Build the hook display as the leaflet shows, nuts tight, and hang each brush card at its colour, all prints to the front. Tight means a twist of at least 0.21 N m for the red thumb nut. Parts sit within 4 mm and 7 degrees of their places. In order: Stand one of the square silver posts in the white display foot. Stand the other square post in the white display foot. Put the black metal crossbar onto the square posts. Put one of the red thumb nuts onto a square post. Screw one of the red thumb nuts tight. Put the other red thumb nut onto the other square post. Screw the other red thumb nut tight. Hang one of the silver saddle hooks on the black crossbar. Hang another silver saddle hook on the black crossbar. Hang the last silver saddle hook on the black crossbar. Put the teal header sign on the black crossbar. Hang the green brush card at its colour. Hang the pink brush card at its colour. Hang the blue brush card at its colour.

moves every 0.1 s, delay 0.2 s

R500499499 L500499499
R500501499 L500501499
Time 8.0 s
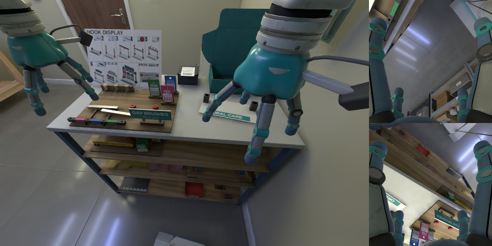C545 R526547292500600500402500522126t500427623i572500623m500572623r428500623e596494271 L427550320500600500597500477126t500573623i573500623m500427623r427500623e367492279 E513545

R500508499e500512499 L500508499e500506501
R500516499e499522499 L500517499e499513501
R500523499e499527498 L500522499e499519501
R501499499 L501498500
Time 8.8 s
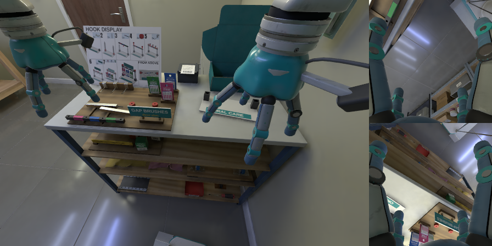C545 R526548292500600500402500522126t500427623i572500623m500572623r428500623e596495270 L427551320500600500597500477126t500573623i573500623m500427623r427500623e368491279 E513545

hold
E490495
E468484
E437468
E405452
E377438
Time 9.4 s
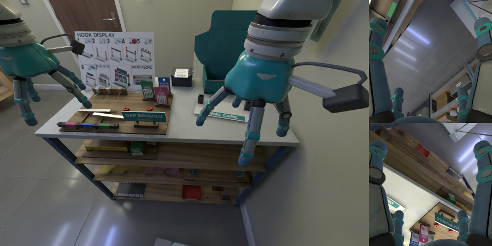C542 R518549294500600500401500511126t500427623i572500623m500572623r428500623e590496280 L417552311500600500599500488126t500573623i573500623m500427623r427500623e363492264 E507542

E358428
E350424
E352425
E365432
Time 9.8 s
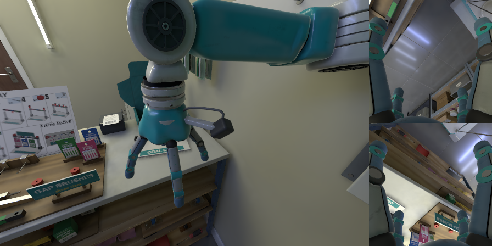C525 R479556293500600500411500455126t500427623i572500623m500572623r428500623e547503320 L385559253500600500590500543126t500573623i573500623m500427623r427500623e365499184 E474525

E389443
E421460
R501499500
hold
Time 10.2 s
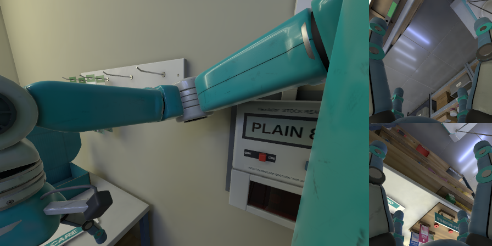C510 R449562276500600500444500417126t500427623i572500623m500572623r428500623e494509333 L387565194500600500557500582126t500573623i573500623m500427623r427500623e403505123 E444510

hold
hold
hold
hold
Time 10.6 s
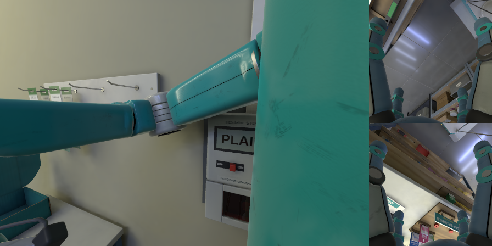C508 R445563272500600500450500413126t500427623i572500623m500572623r428500623e487510333 L390566187500600500551500586126t500573623i573500623m500427623r427500623e411506117 E440508

hold
R501497498
R494489489497500502500
R481470469490499505500
R470446443482498507500
R468424423475496508500e469478467
R475409412471494508500e468473461
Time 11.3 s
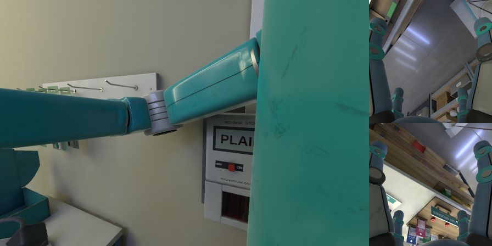C508 R439554263495599489451488413126t500427623i572500623m500572623r428500623e481507327 L390566187500600500551500586126t500573623i573500623m500427623r427500623e410506117 E440508

R488404413470493506500e472473459
R501410424472492504500
R507432446478493502500
R506460470487496500500
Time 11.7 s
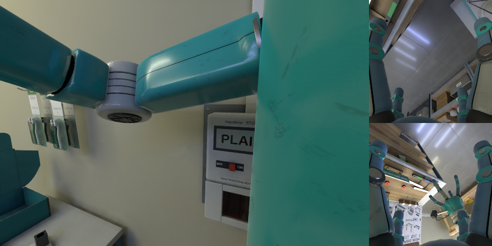C508 R431515226489585449462449423126t500427623i572500623m500572623r428500623e469496310 L390566187500600500551500586126t500573623i573500623m500427623r427500623e411506117 E440508

R503484489495498500500
hold
hold
hold
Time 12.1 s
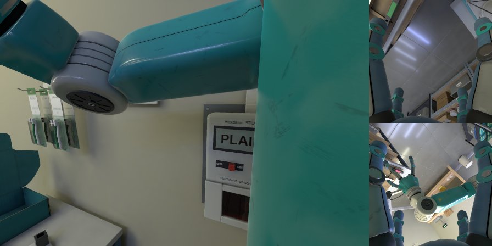C508 R433500214492576436466437430126t500427623i572500623m500572623r428500623e467493305 L390566187500600500551500586126t500573623i573500623m500427623r427500623e411506117 E440508

R501499500
hold
R502498500
hold
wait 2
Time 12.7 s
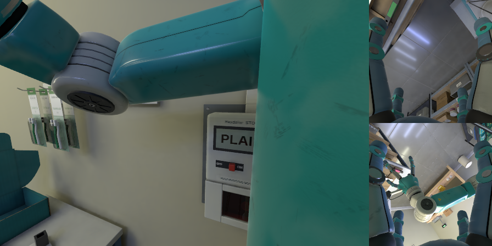C508 R433500214492576436466437430126t500427623i572500623m500572623r428500623e467494305 L390566187500600500551500586126t500573623i573500623m500427623r427500623e411506117 E440508

R500500500499500500500
R500501500498501499500
R499502501497502496500
R498503502495503494500
R496506503493504491500
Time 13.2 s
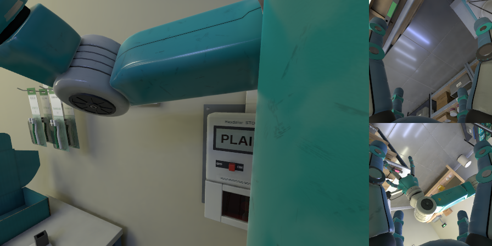C508 R433501214493575434465436432126t500427623i572500623m500572623r428500623e467495306 L390566187500600500551500586126t500573623i573500623m500427623r427500623e411506117 E440508

R495509505491505489500e506525501
R494511506490506486500e508531498
R493514507488507484500e510534498
R492517508486508482500e513537499
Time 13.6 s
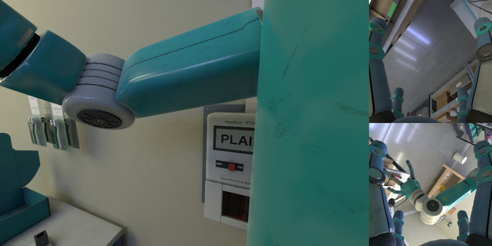C508 R431504216499567426451435442126t500427623i572500623m500572623r428500623e470505306 L390566187500600500551500586126t500573623i573500623m500427623r427500623e411506117 E440508

R492521511484509480500e516540497
R492523512483509479500e520542495
R492527514482510477500e523543493
R493532515481511475500e527544491
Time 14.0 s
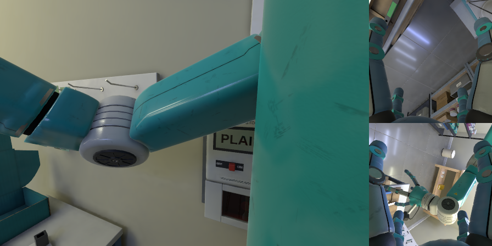C508 R427511219505552415430441460126t500427623i572500623m500572623r428500623e474518305 L390566187500600500551500586126t500573623i573500623m500427623r427500623e411506117 E440508

R495535515480511474500e530543488
R496539517479512473500e533542486
R498542518479513472500e536539483
R501545519479513473500e538535482
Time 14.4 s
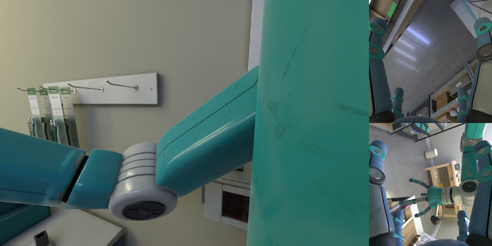C508 R424526226503519402405469491126t500427623i572500623m500572623r428500623e489541299 L390566187500600500551500586126t500573623i573500623m500427623r427500623e411506117 E440508

R504550521479514474500e540533480
R506552525480515476500e541529479
R508556528482517478500e541525479
R512559531484519480500e541521480
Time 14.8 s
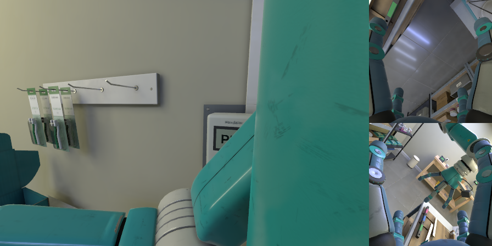C508 R423544234487492401401505512126t500427623i572500623m500572623r428500623e502552293 L390566187500600500551500586126t500573623i573500623m500427623r427500623e411506117 E440508

R518564534487521481500e542517481
R524564534490521483500e540513482
R530564533492520484500e538510483
R535561529494519485500e535507484
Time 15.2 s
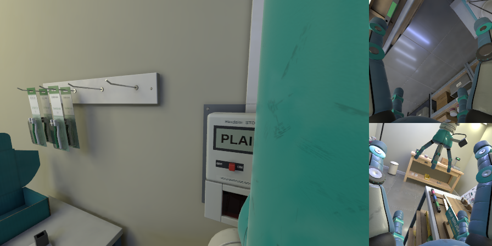C508 R427570248456477413415540533126t500427623i572500623m500572623r428500623e520562284 L390566187500600500551500586126t500573623i573500623m500427623r427500623e411506117 E440508

R538557525495518485500e533505485
R538549520497515487500e528503486
R537542516498513489500
R532533511498511491500
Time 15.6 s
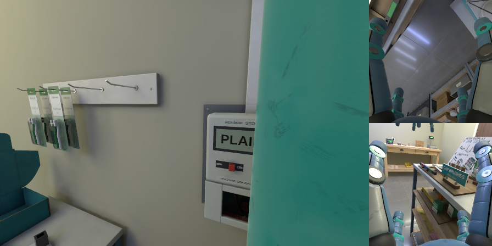C508 R441597262428483433439562549126t500427623i572500623m500572623r428500623e536565277 L390566187500600500551500586126t500573623i573500623m500427623r427500623e411506117 E440508

R526525508499508492500
R519517505499505494500
R511508502
R504502500500501499500
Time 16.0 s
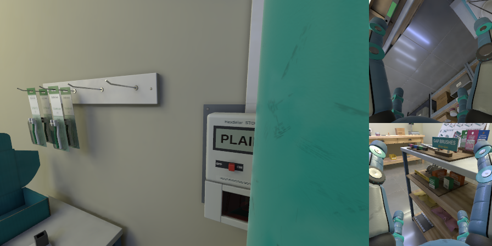C508 R455613267416493446458572556126t500427623i572500623m500572623r428500623e545565273 L390566187500600500551500586126t500573623i573500623m500427623r427500623e410506117 E440508

hold
hold
hold
hold
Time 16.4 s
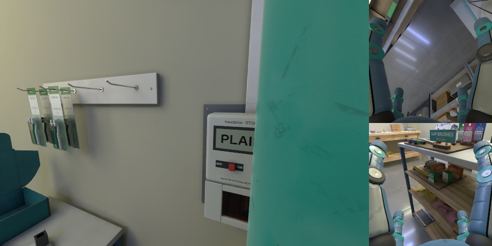C508 R458616268415495448461573556126t500427623i572500623m500572623r428500623e547565273 L390566187500600500551500586126t500573623i573500623m500427623r427500623e410506117 E440508

R499498500
R499497500
hold
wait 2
E506501
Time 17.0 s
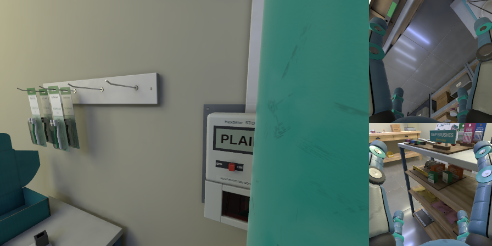C508 R457615268415495448461573556126t500427623i572500623m500572623r428500623e547565272 L390566187500600500551500586126t500573623i573500623m500427623r427500623e410506117 E440508

E523504
E547509
E575514
E603519
E627524
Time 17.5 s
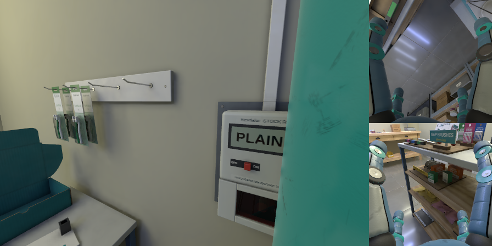C510 R465615274407495463471573562126t500427623i572500623m500572623r428500623e554565264 L384565205500600500564500576126t500573623i573500623m500427623r427500623e394505133 E450510

E646528
E660530
E669532
E671532
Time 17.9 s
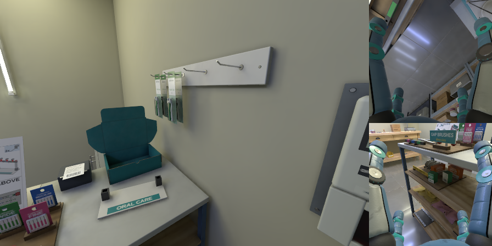C516 R497612284403495522511573567126t500427623i572500623m500572623r428500623e565562226 L392562272500600500596500527126t500573623i573500623m500427623r427500623e359502208 E484516

E668532
E659530
E644527
E624523
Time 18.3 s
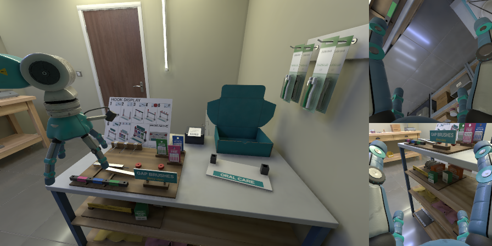C524 R536609270442495581553573543126t500427623i572500623m500572623r428500623e547559182 L450559332500600500590500456126t500573623i573500623m500427623r427500623e382499306 E526524

E598519
E569514
E541508
hold
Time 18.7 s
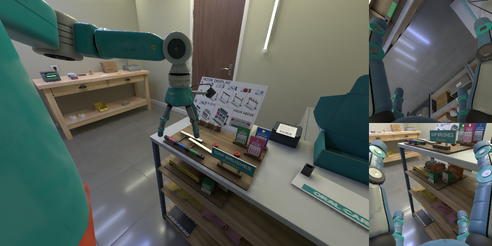C530 R552607248486495599567573514126t500427623i572500623m500572623r428500623e521557164 L504557343500600500559500419126t500573623i573500623m500427623r427500623e432497350 E553529

hold
hold
hold
hold
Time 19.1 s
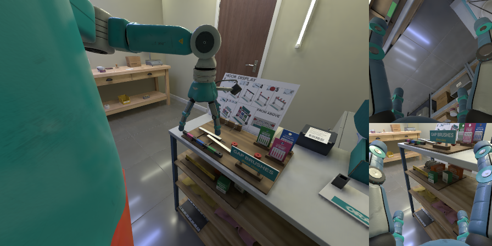C530 R554606245492495600568573509126t500427623i572500623m500572623r428500623e517556163 L512557342500600500554500416126t500573623i573500623m500427623r427500623e440497355 E557530

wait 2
L500499499
L500499497498499500500
L499500494496497500500
L499500492495496500500
L499501489494495500500
L500501486492493500500e499499500
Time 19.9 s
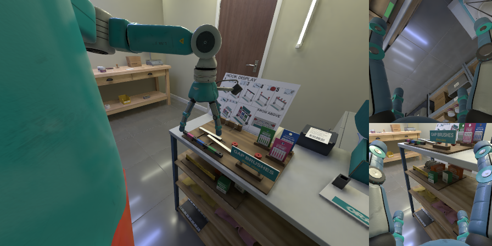C530 R554606245493495600568573509126t500427623i572500623m500572623r428500623e517556163 L512557341500600497555497417126t500573623i573500623m500427623r427500623e440497355 E557530

L500500483490491500500e499499500
L500499481488490500500e498499500
L500499479486489501500e498500500
L500498477484487502500e498500500
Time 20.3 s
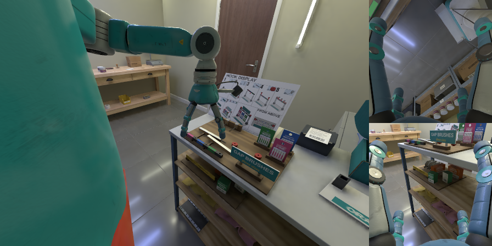C530 R554607245493495600568573509126t500427623i572500623m500572623r428500623e517556163 L512558335501599485564488424126t500573623i573500623m500427623r427500623e440497355 E557530

L501496475483485502500e498501499
L503494474482483503500e497501499
L504491473480481505500e499502499
L505488473478480506500e498502499
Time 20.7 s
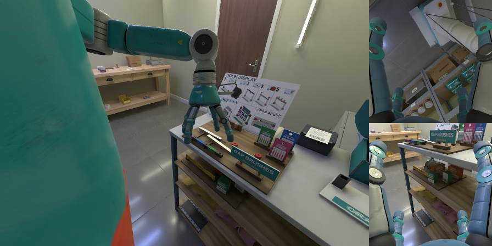C530 R553606245493495600568573509126t500427623i572500623m500572623r428500623e517556163 L512557324503593463577474442126t500573623i573500623m500427623r427500623e439497354 E557530

L507486474478478507500e497501499
L508483476476477509500e497501499
L510481478474476511500e497501499
L513478482473475513500e497499500
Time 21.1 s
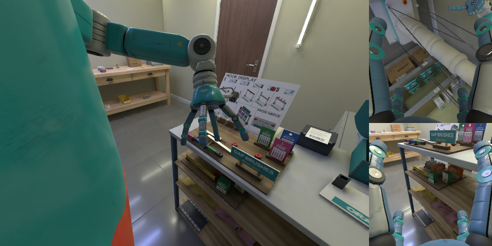C530 R553607245493495600568573509126t500427623i572500623m500572623r428500623e517556163 L515551310512575435594471484126t500573623i573500623m500427623r427500623e437498354 E557530

L516476486472474515500e496502499
L518475490471472518500e495501499
L520475495469472520500e496501499
L521476502467472521500e496501499
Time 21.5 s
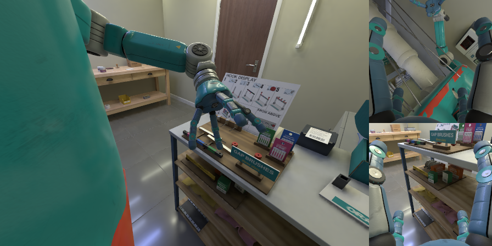C530 R554606245493495600568573509126t500427623i572500623m500572623r428500623e517556163 L520542303525552418597490524126t500573623i573500623m500427623r427500623e437498354 E557530

L523478509466472523500e496501499
L523482516465472524500e495502498
L523486521463472525500e496503498
L520491522460474527500e496501499
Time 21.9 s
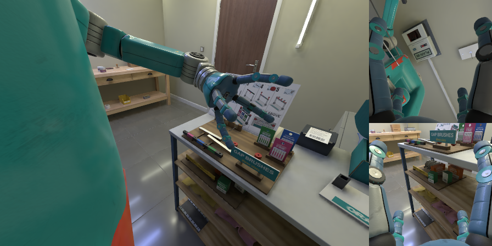C530 R553606245493495600568573509126t500427623i572500623m500572623r428500623e517556163 L532531305553520417569547555126t500573623i573500623m500427623r427500623e434498353 E557530

L515499517456479531500e499503499
L510507507452484534500e502504499
L506514498449488535500e505504500
L503519496447490535500e506504500
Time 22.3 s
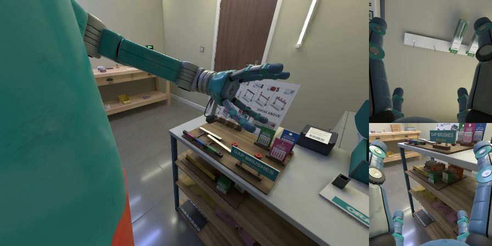C530 R554606245493495600568573509126t500427623i572500623m500572623r428500623e517556163 L540528313573504432526591533126t500573623i573500623m500427623r427500623e434498353 E557530

L501524497446490536500e507504500
L500528499447489537500e506504500
L501530505452486537500e504503500
L504525522466481534500
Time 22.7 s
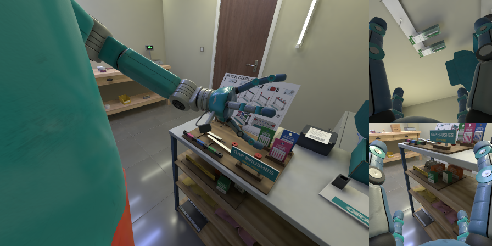C530 R554607245493495600568573509126t500427623i572500623m500572623r428500623e517556163 L542538312585499447468579448126t500573623i573500623m500427623r427500623e437501353 E557530

L505513539486479527500
L502503546498482523500
L497498544502484521500
L492495540502486520500
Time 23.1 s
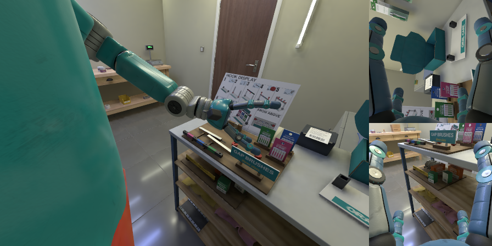C530 R553606245493495600568573509126t500427623i572500623m500572623r428500623e517556163 L544548322592519466461535415126t500573623i573500623m500427623r427500623e435499353 E557530

L485494536501487521500
L482492532501488520500
L478491526500490520500e489485499
L476489521499491519500e488487498
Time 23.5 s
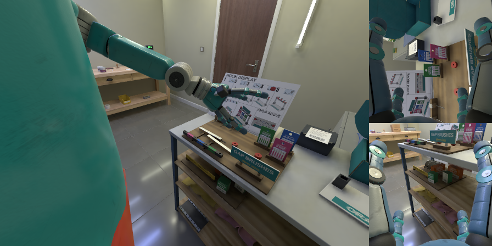C530 R554606245493495600568573509126t500427623i572500623m500572623r428500623e517556163 L540547342585552488471525407126t500573623i573500623m500427623r427500623e426492352 E557530

L473488517499493519500e488490497
L471486513499494519500e491487498
L470485509498494518500e491486498
L470484505498495517500e491488497
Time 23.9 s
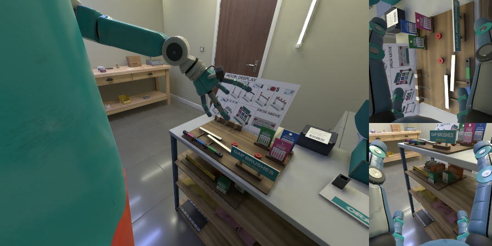C530 R553607245493495600568573509126t500427623i572500623m500572623r428500623e517556163 L530544350570571496476518404126t500573623i573500623m500427623r427500623e422488352 E557530

Re500499503 L470483502499497517500e493489498
L470483501499498516500e495488498
L471484499499498515500e495489498
L473482498500498514500e496489498
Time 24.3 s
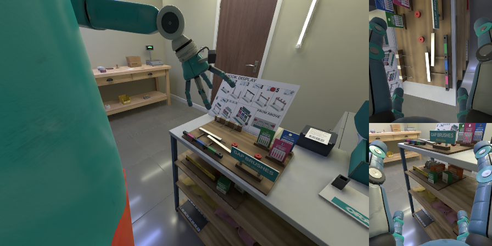C530 R554607245493495600568573509126t500427623i572500623m500572623r428500623e517556164 L516538353549587499480510403126t500573623i573500623m500427623r427500623e418482351 E557530

L473482496500499514500e496491498
R500499500 L475483496499500513500e496491498
L476484496499500512500e496492498
L479484496500500511500e499494499
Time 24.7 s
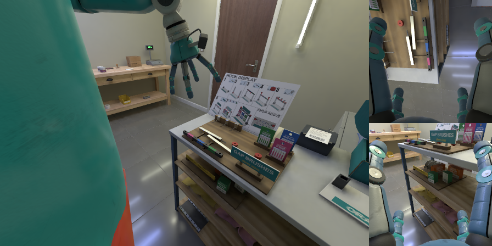C530 R553607245493495600568573509126t500427623i572500623m500572623r428500623e517556164 L504531353529596500480505402126t500573623i573500623m500427623r427500623e416477350 E557530

L480485496500500510500e500494499
L483487496500500509500e498493499
L485488496500500508500e498494499
L487489497500500506500e500496499
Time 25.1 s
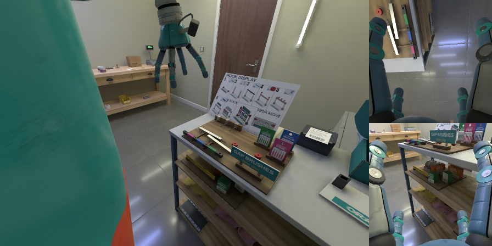C530 R553607245493495600568573509126t500427623i572500623m500572623r428500623e517556164 L494525351512599499480502402126t500573623i573500623m500427623r427500623e415473349 E557530

L489492497500501505500e499497499
L492493498501501504500e498496499
L494495499501500503500e501499500
L497497499e500500500
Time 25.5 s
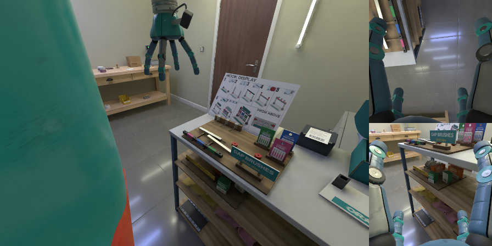C530 R554607245493495600568573509126t500427623i572500623m500572623r428500623e517556164 L488521350503600499479500402126t500573623i573500623m500427623r427500623e414471348 E557530

hold
hold
hold
hold
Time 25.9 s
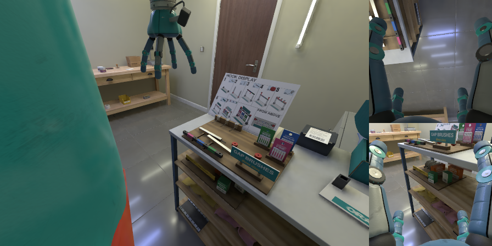C530 R554607245493495600568573509126t500427623i572500623m500572623r428500623e517556164 L486519349500600500479500402126t500573623i573500623m500427623r427500623e414471348 E557530

hold
L499498500
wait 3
B500500498
B502500491
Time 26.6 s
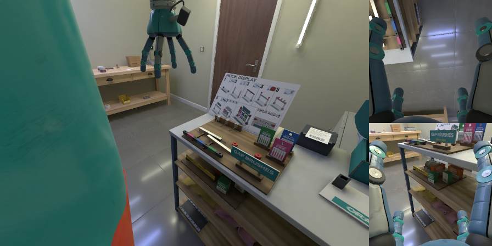C530 R554607245493495600568573509126t500427623i572500623m500572623r428500623e517556164 L486519350500600500479500402126t500573623i573500623m500427623r427500623e414471348 E557530

B506500477
L502499500 B510500462
B512500450
R501499499 B515499439
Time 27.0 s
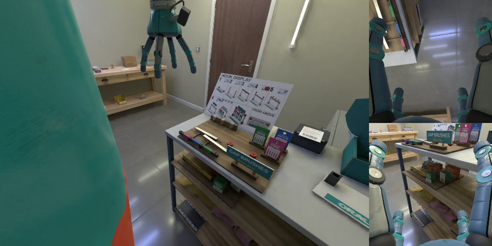C530 R554607245493495600568573509126t500427623i572500623m500572623r428500623e517556164 L486519350500600500479500402126t500573623i573500623m500427623r427500623e414471348 E557530

L500499500 B517498431
B519497427
B519496424
B519496426
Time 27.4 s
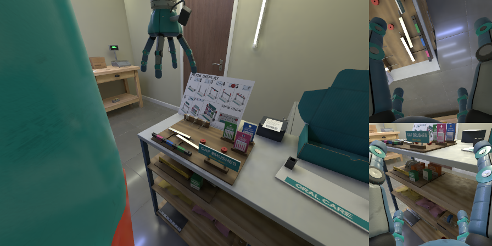C530 R554606244493495600568573509126t500427623i572500623m500572623r428500623e518556164 L487519349500600500479500402126t500573623i573500623m500427623r427500623e410471346 E557530

B518494434
B517492448
B514491460
B512490471
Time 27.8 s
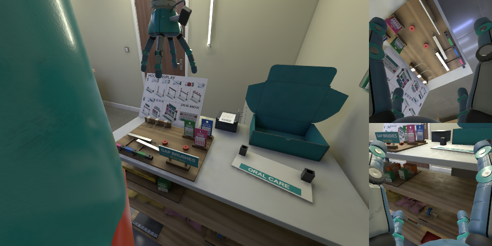C530 R554607244493495600568573509126t500427623i572500623m500572623r428500623e517556163 L486519349500600500479500402126t500573623i573500623m500427623r427500623e411471346 E557530

L497499499 B509489482
B505488493
R499498501 L498498499
R498498500
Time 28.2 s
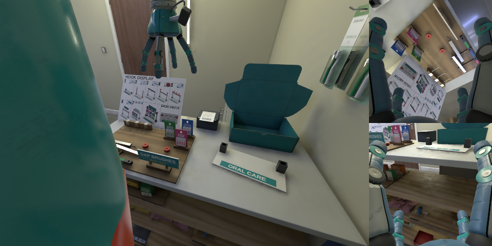C530 R553607244493495600568573509126t500427623i572500623m500572623r428500623e516556163 L486519349500600500479500402126t500573623i573500623m500427623r427500623e413470348 E557530

hold
hold
hold
hold
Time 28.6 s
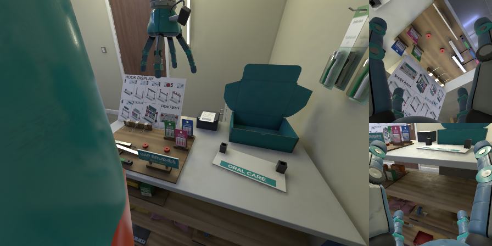C530 R554606245493495600568573509126t500427623i572500623m500572623r428500623e517556164 L486519349500600500479500402126t500573623i573500623m500427623r427500623e414470348 E557530

B500500500
R500502500e500503502 L500502500
R500509500e499509504 L500509500e500503499
R500516500e498516505 L500517500e499507498
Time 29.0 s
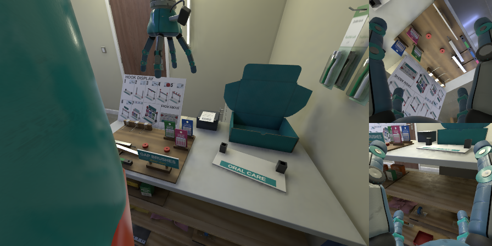C530 R554607245493495600568573509126t500427623i572500623m500572623r428500623e517556164 L486519349500600500479500402126t500573623i573500623m500427623r427500623e414470348 E557530

R500522500e500520506 L500522500e499512498
R499524500e502521506 L499523499e500515499
R499522500e502520505 L500522500e500515499
R500517500e498519503 L500517500e500512499
